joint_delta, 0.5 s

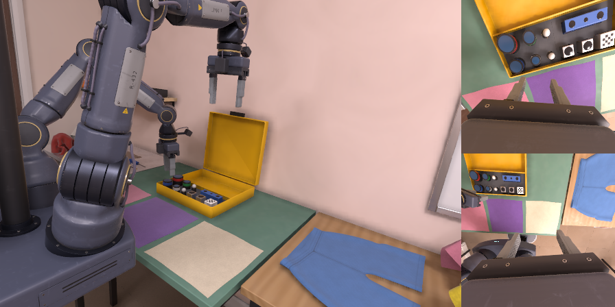R joints -48 14 -44 74 -10 98 -4, 426 -236 437, -1 0 -100, 13 -99 0, 76. L joints -10 44 12 95 -36 51 22, 491 71 129, 5 -2 -100, -36 -93 0, 51. Torso joints 501. Base. Camera -195 -719 502, 78 56 -27, 60 -79 8

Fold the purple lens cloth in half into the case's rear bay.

R478468548682472358406474 L519477527575467475390500 B500500500
